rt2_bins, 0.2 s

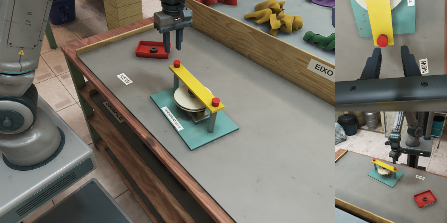R 550 -63 223, 1 0 -100, -96 28 -1, 31. Base. Camera 15 -579 661, 50 51 -70, 71 -70 0

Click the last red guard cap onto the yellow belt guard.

0 110 130 141 128 128 128 139 128 128 128
